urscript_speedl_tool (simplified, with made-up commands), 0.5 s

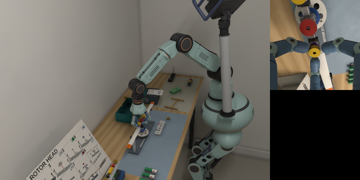R -26 915 1240, 0 100 -1, 44 -1 -90, 25, tips 0 -20 133, 18 10 133, -18 10 132. Base. Camera 1040, -3 48 88, 100 6 0

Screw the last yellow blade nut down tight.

speedl(in_tool([0.000, 0.000, 0.005, 0.00, 0.00, -2.25]), a=5)
rq_move(227)
set_thumb([0.000, 0.010, 0.000])
set_index([-0.008, -0.006, 0.000])
set_middle([0.008, -0.004, 0.000])
set_base([0.000, 0.000, 0.000])
